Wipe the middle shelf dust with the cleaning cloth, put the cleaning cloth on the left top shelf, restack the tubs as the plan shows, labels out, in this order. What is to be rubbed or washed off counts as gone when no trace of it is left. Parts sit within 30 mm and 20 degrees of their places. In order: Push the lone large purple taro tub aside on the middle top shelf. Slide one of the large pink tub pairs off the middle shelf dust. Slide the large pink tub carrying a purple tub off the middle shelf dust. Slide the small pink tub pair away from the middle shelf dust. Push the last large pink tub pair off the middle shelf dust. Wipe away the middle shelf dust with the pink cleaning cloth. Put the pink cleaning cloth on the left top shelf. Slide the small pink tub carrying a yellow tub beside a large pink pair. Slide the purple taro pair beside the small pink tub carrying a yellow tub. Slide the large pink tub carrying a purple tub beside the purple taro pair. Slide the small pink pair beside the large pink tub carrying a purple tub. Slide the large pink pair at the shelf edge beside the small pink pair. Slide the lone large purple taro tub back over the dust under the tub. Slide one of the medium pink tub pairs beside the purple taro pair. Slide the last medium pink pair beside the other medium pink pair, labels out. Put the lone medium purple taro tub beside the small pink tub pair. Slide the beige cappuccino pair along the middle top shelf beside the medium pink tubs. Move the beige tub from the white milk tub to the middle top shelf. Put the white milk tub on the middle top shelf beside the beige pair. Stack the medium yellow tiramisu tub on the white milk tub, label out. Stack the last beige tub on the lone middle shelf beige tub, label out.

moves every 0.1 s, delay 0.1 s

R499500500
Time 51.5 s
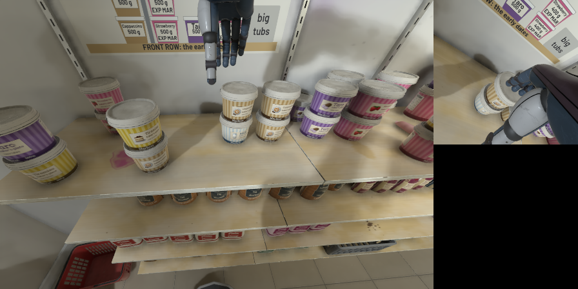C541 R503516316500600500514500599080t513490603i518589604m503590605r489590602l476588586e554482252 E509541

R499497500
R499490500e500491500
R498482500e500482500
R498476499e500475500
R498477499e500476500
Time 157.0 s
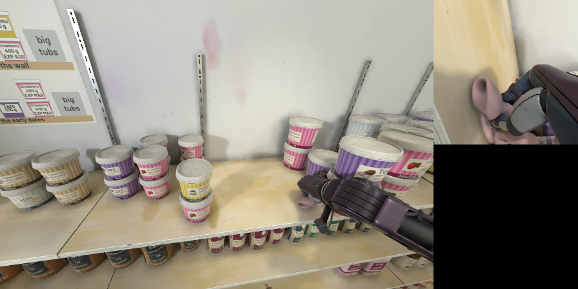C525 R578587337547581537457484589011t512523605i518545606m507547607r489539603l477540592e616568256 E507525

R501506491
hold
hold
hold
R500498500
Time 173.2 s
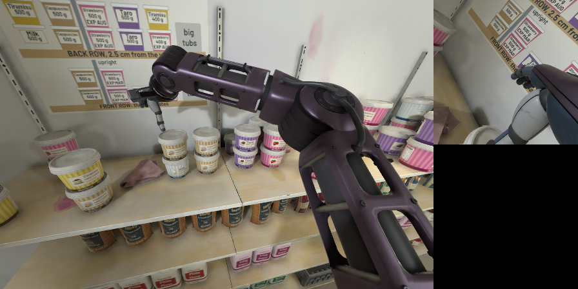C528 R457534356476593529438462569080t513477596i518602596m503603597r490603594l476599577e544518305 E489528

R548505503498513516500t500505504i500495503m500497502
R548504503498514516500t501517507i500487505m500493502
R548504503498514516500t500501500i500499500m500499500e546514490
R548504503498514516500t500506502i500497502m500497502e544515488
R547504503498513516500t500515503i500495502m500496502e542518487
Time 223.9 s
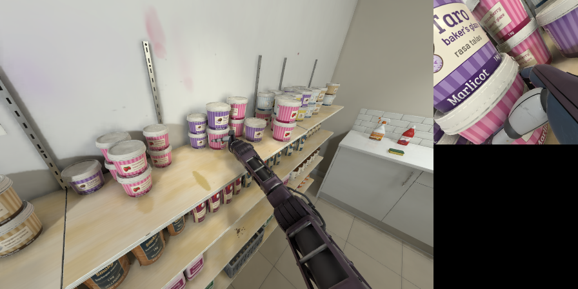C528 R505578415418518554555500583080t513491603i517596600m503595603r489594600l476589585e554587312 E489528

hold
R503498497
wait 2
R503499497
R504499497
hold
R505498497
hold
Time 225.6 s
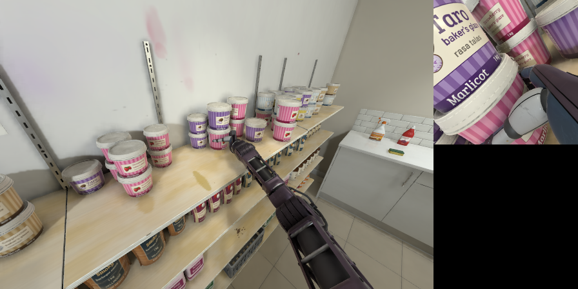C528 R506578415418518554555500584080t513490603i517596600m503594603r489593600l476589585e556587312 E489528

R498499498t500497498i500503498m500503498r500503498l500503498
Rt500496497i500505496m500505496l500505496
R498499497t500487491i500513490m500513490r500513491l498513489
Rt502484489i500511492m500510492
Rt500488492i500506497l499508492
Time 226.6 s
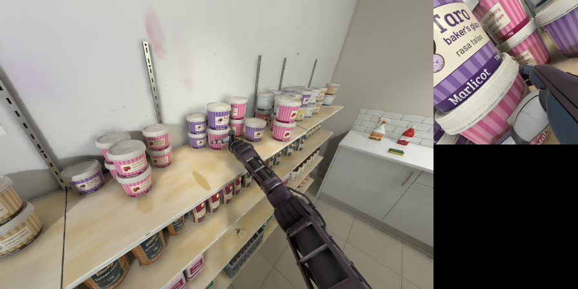C528 R504578415418518554555500584080t513472592i518607592m503607593r489608590l475603572e554587312 E489528

Re505495501
Re509489502
Re512484503
Re512482503
Re511482503
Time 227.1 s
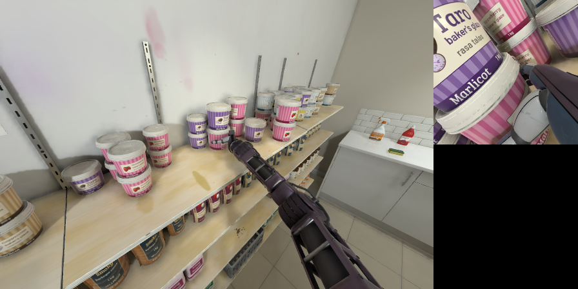C528 R504578415418518554555500583080t513472592i518607592m503607593r489608590l475603572e557583313 E489528

Re509482503
Re508481502
Re506482502
hold
hold
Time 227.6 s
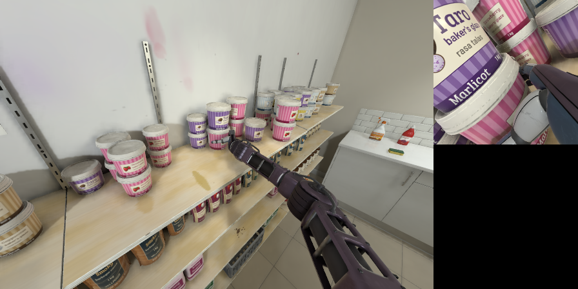C528 R504578415418518554555500583080t513472592i518607592m503607593r489608590l475603572e561575314 E489528

hold
R508497492
R517496485500501499500
R521494473500504499500e536504486
R516493462500506498500t500503503i500493505m500495505r500494504l502495506e536506484
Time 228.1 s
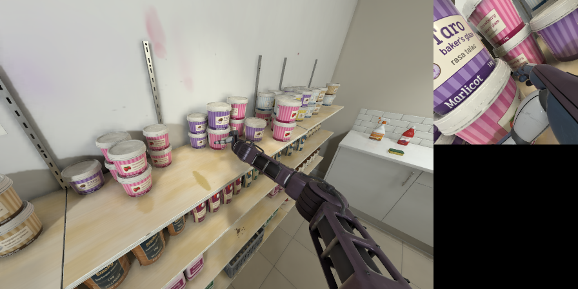C528 R509577412419519555556500583080t513472592i518607592m503607593r489608590l475603572e566574312 E489528

R499494453500510498500t500510507i500487509m500489508r500488509l502489510e526509486
R479496450499512498500t500512508i500487509m500488509l501489510
R459498454499513498500i500487508m500487508r500489507l500489508
R446500464499511498500i500487506m500488505r500488505l500490507e463519511
R438500478499508498500t500503502i500486504m500487503r500488503l500491506e448516515
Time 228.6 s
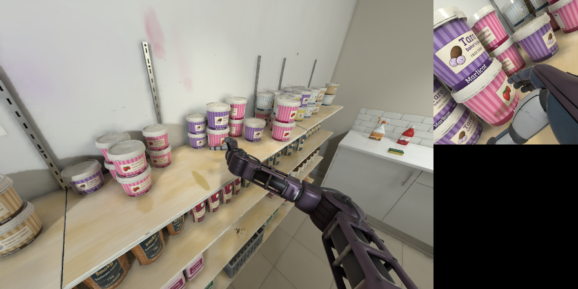C528 R503575392430522568570499571080t513483600i518593603m503594604r489595600l476590584e573579309 E489528

R437502491499505498500t500504502i500488502m500488501r500489502l500493504
R439503500499503499500t500506503m500488500r500488500l501494503e438510510
R444506504499502500500t500513503m500495500r500494500l501497501
R456507504t500512502i500497499m500496500r500495500l500498501e453509500
R468506502499500501500t500510501m500498500r500498500l500497501e465508498
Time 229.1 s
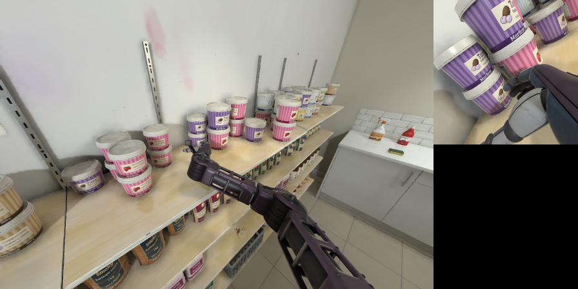C528 R476577389436525573575499566072t513493604i518578606m503578605r489578602l477580590e547585314 E489528

R483504500t500505500e481507497
Rt500502500i500499500m500499500e491503499
Rt500508501i500496501m500498500
Rt500503500i500500501m501500500l500499501
Ri500501500m500501500
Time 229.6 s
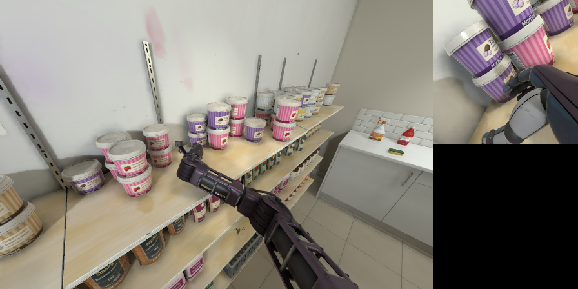C528 R470579390436525572575500566058t513503605i518574605m503575605r489577602l477578590e537587313 E489528

Rm500501500
R499499499l500501500
R499500500t500499500l500501500
hold
hold
hold
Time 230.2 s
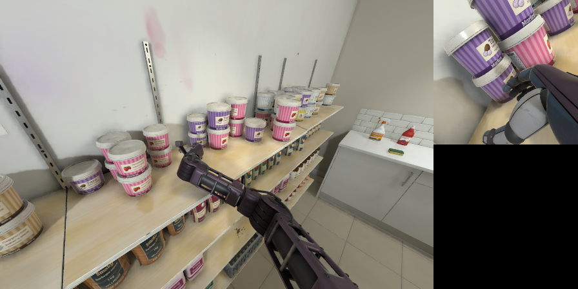C528 R470579390436525572575500566060t513503605i518576605m503576605r489577602l477578591e537587313 E489528

R492500507
R486501516
R482501522501500500500
R482501521
R486501517
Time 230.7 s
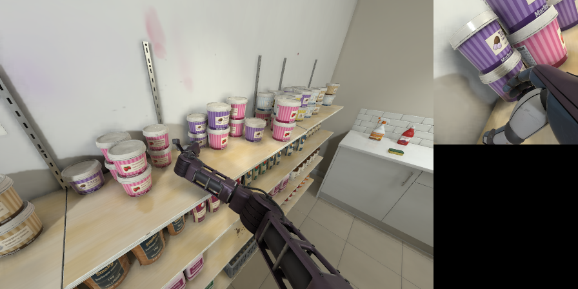C528 R465580397435524572575500567060t513503605i518576605m503576605r489577602l477578591e531585313 E489528

R491500512
R499500507
R504499504
R506499503
R506499502
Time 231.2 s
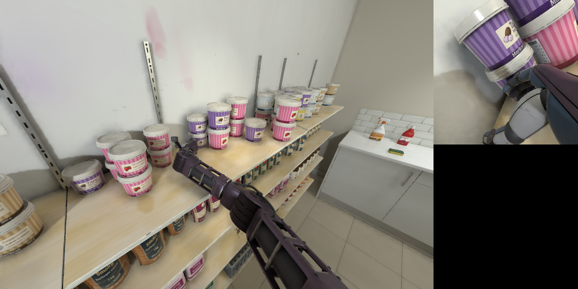C528 R463580402435524572574500567059t513503605i518576605m503574605r489577602l477578591e525582313 E489528

R506499503
R505500502
R505500502m500504500
R504500501m500505500
Rm500506500
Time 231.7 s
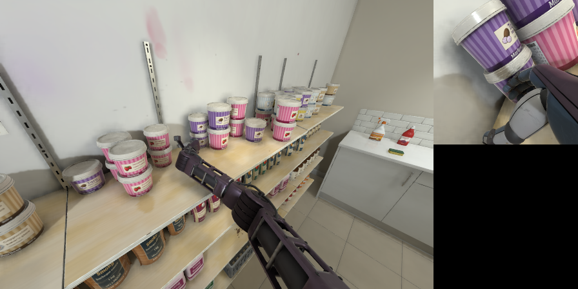C528 R465580404435524572575500567058t513503605i518576605m503572605r489577602l477578591e526582313 E489528

Rm500507500
Rm500508500
hold
Rm500509500
R503499497m500509499
R504498490m500510499
R506496481500499499500e519505502
R508493472499498499500
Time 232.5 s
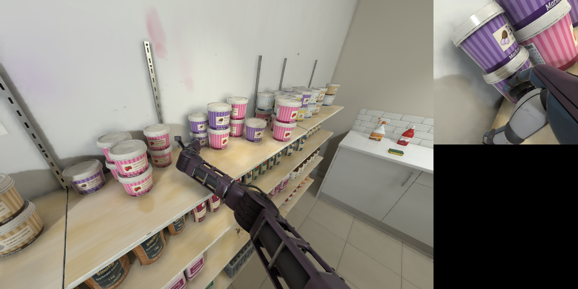C528 R466580402435524572575500566062t513503605i518576605m503579605r489577602l477578591e528582313 E489528

R508490463499496498500t500488499i500512499m500510499r500512500l500508496
R509488455499493498500t500479495i500522494m500517495r500517497l500518489
R505490451499489498500t500482495r501516497e536509498
R498495452500485499500t500488495r500512495e532508497
R489501457500484500500r500508497e523508496
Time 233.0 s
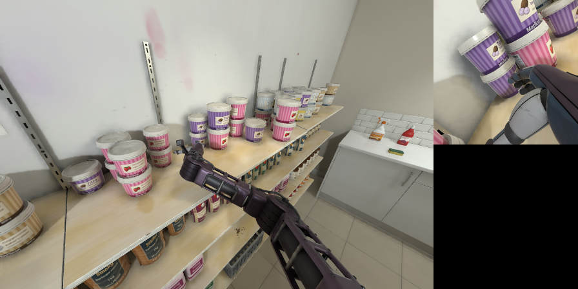C528 R470575383429527565567499574080t513484601i518596600m503598600r490593600l477594581e542587313 E489528

R483504464500484500500t500497498
R481506470500486501500
R484506478500489501500
R490504486500493501500
R495502493500496500500
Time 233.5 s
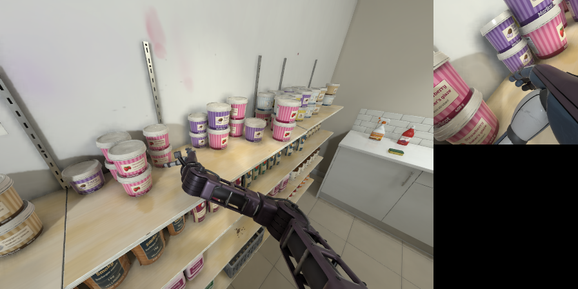C528 R463577368416526548549500587080t513481598i518598599m503599600r489599597l477596580e549591311 E489528

hold
hold
hold
R492501503
R484503509
R474504515
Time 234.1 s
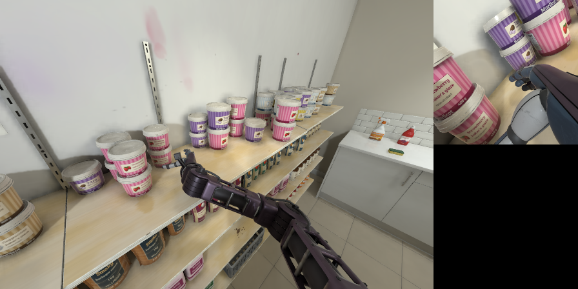C528 R462578368415526546547500588080t513481598i518598599m503599600r489599597l477596580e548591311 E489528

R468504519e469492504
R467502519
R470500516t500504502i500495503m500495503r500494503l500495504
R477500511t500504503
R484499507i500495503m500495503r500494503
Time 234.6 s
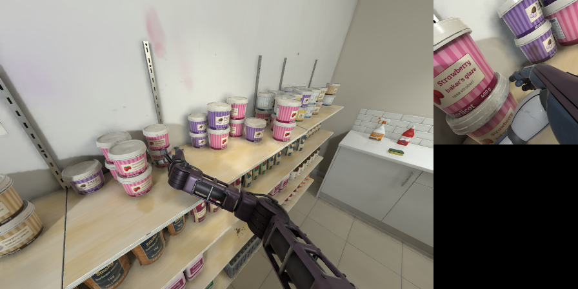C528 R448580376415526545547500588080t513481598i518597600m503598600r489598598l477595580e535588312 E489528

R492499503500501501500t500502501i500494503m500495503r500495503l500494504
Rt500505503i500495503m500495503r500496502l500495504
R499499499t500507503i500499500m500495502r500496501
Rt500505502m500495501r500495501l500497502
Rt500502501m500495500r500494500l500496502
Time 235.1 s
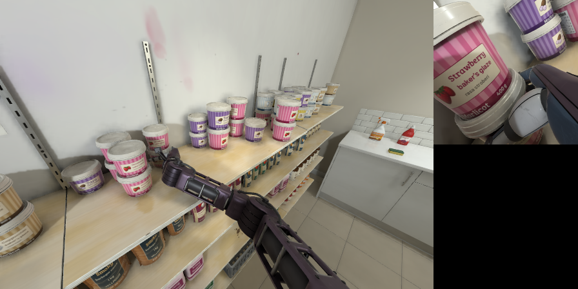C528 R444580379415525546548500588080t513487602i518590604m503590605r490590602l477586587e529587312 E489528

Rm500495500r500494500l500496502
Rm500495500r500495500
Rm500495500r500495500l500498501
Rm500495500r500495500l500497502
Rm500495500r500495500l500496502
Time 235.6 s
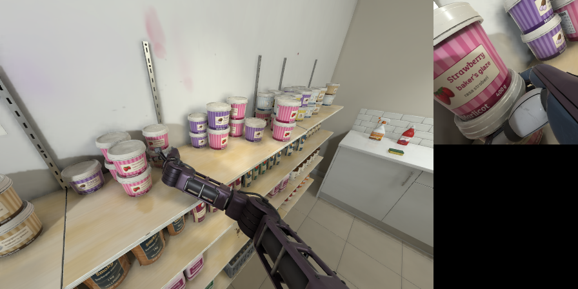C528 R444580379415525546548500588080t512488603i517590604m503583605r490582602l477581589e529587312 E489528

Rm500495500r500495500
Rt500508502i500496501m500499500r500501500l500502499
Rt501522504i500490503m500496500r500501500
Rt501536504i500484504m500492500
Rt501537502i500483503m500489499r500497500
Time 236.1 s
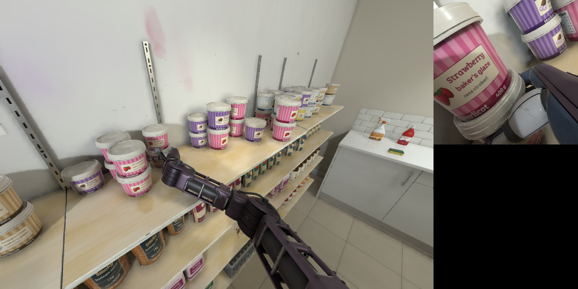C528 R444580379415525546548500588080t512491603i517587605m503580605r490579602l478578591e529587312 E489528

Rt501539501i500480503m500485499r500495500l499501500
Rr500494501l499499500
R502499496m500484499r500494501
R509499489500502499500i500485502
R518499481500503499500e519507500
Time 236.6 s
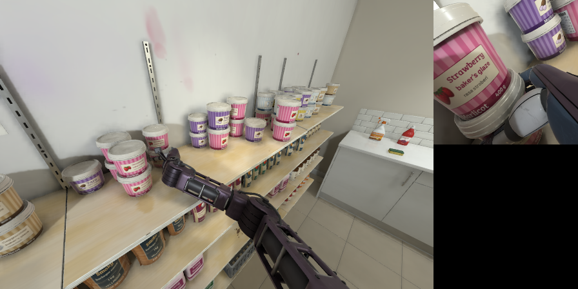C528 R445580378415525546548500588075t512493604i517582606m503579605r489579602l477577591e530587312 E489528

R527499472500504500500e527510499
R533499469500504500500e531511497
R534499468500503500500e531511496
R534499470e533510495
R534500472500499499500e537508494
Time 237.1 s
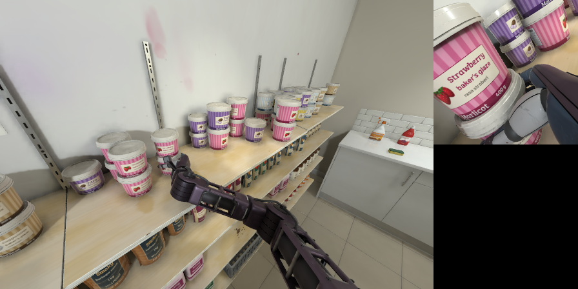C528 R459580366418526551553500585074t512493604i517582606m503579605r489578602l477577591e542592311 E489528

R536499474500498499500e540505492
R537499476500497499500e543504490
R534499480500496500500e540501490
R528499487500496500500e535498491
R518499493500497500500
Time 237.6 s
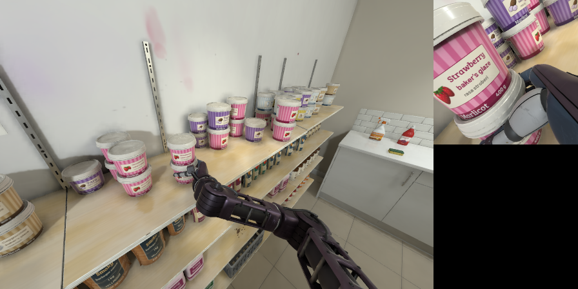C528 R476580355416526548549500587074t513493604i517582606m503579605r489578602l477577591e560595307 E489528

R508499496500498499500
Rt499538501i501486502r500495500
hold
hold
B501497500
B506490500
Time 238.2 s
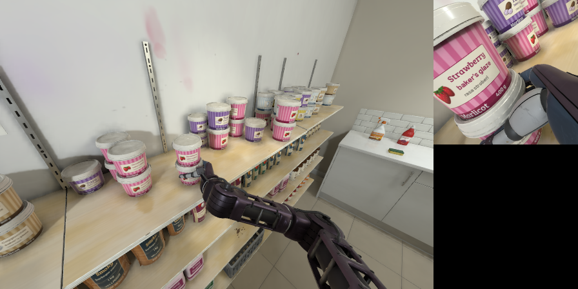C528 R479580354415527546547500588075t512493604i517582606m503579605r489578602l477577591e566594306 E489528

B512479501
B519468501
B524459501
B528451500
B531445501
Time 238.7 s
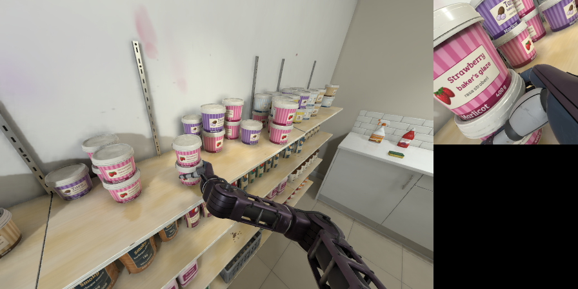C528 R479580354415527546547500588075t512493604i517582606m503579605r489578602l477577591e568594307 E489528

B534442501
B534441501
Rt499537501i501487502 B533443501
B530447502
B527453501
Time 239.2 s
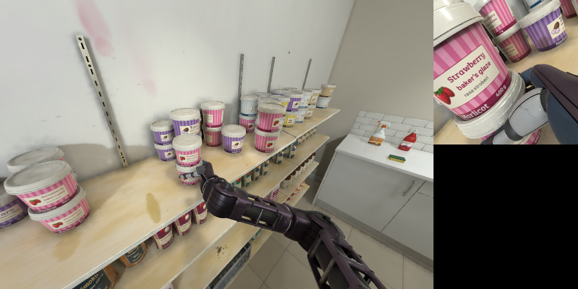C528 R479580354415526546547500588075t512493604i517582606m503579605r489578602l477577591e566594305 E489528

B522461501
B517471500
B511482500
B505492500
hold
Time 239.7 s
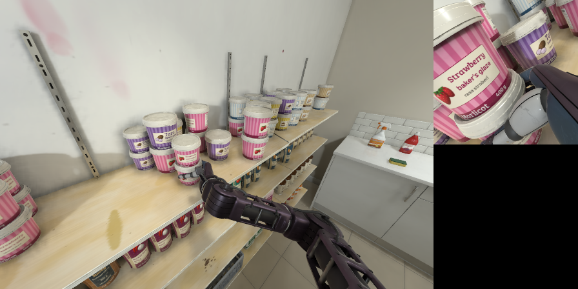C528 R478580353415526545547500588075t512493604i517582606m503579605r489578602l477577591e565594305 E489528

hold
hold
hold
R501500500
R501500503500497500500
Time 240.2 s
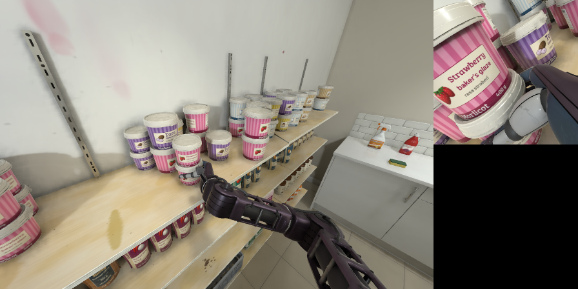C528 R479580354415526546547500588075t512493604i517582606m503579605r489578602l477577591e567594306 E489528

R503500506500493500500
R505500511500490499500
R505500514500487499500
R504500518500485499500
R501500519500485500500i501488502
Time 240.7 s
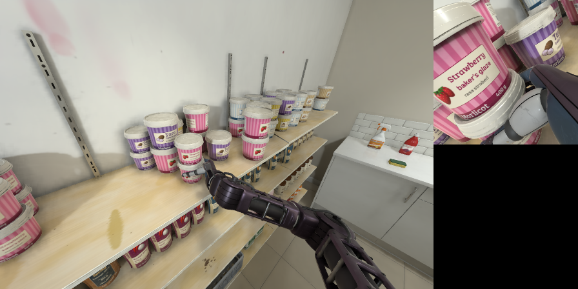C528 R480580358410527535536500593075t512493604i517582606m503579605r489578602l477577591e572592305 E489528

R499500519501487500500
R498500516500488500500
R497500514500490499500
R498499512500492499500
R497500510501493499500e502483505
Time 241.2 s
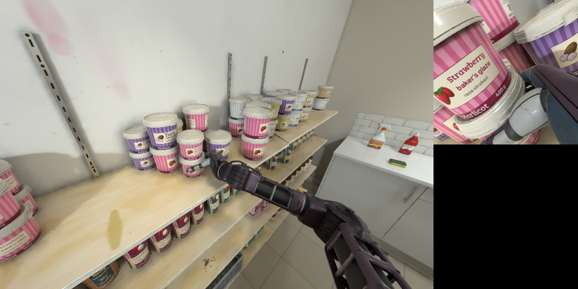C528 R480580365405526514515500599075t512493604i517582606m503579605r489578602l477577591e576585306 E489528

R498499509501494500500e502484504
Re500490503
R499499502
hold
R499499499500500499500
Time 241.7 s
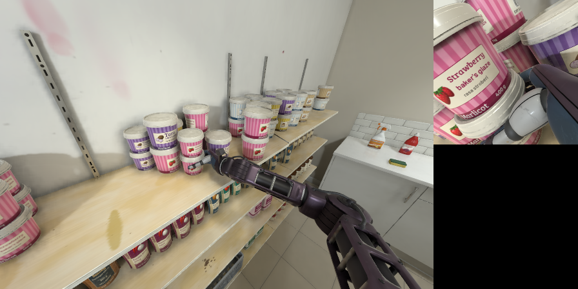C528 R479580368404526507507500600075t512493604i517582606m503579605r489578602l477577591e576580307 E489528

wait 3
Rt499518503i500494501m500492500r500497500
Rt501500500i500499500m500499500r500499500
Rt500498499i500502500m500502500r500502500l500501500
Rt500497498i500504499m500504500r500504500l500502500
Rt498495497i500508497m500513499r500510500l500507497
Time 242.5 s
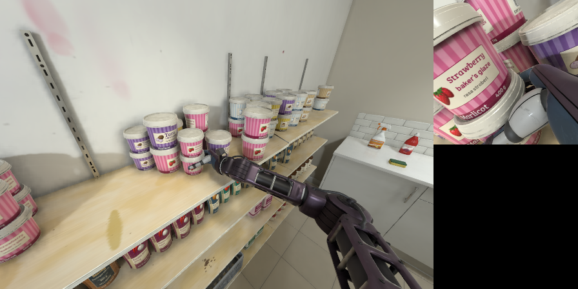C528 R479580368404526507507500600080t512490603i517585606m503581605r489579602l477578591e576579307 E489528

Rt499492496i501508496m500513498r500511498l500514492
Rt501494497i501509496m500509498r500511498
Rt502500500i501509495l499511493
Ri501507495l499504497
Ri501506495l499501499
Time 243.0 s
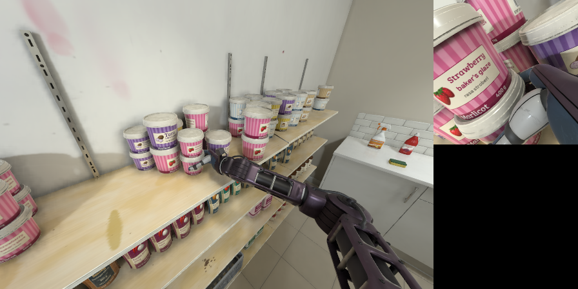C528 R479580368404527507507500600080t513484600i517593603m503593604r489593600l477590584e576579307 E489528

Rt500501501i501502498l499501499
Ri500498501l500501499
Ri500496503l500501499
R500499498
R506499497
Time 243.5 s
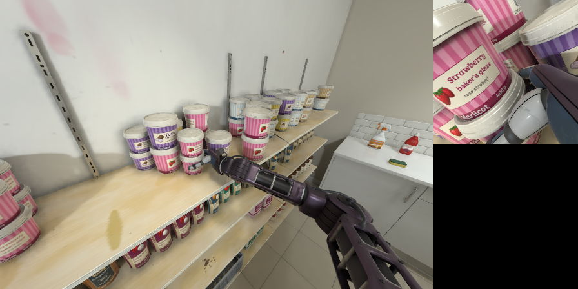C528 R479580368404527507507500600080t513486601i518594601m503593604r489594600l477587586e576579307 E489528

R513498495
R518497492500501500500
R520496490500502500500
R520496488500503500500
R522495487500503499500
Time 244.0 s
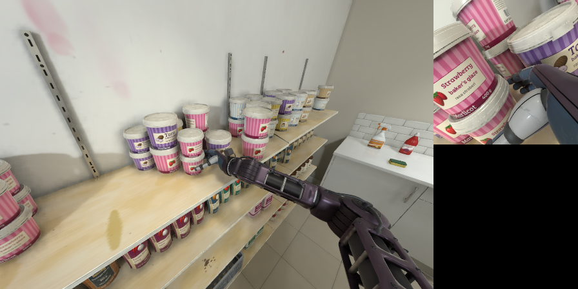C528 R487579366404527508509500600080t513486601i518593602m503593604r489594600l477587586e582579304 E489528

R529491483500505499500
R536484480500505499500t500496498i500506496m500506496r500506496l499508495
R538472480500504499500t501488493i499512491m500513490r500515489l498515488
R535460484t500485491i499513491
R524452494501497500500t499489492i500511492m500510493
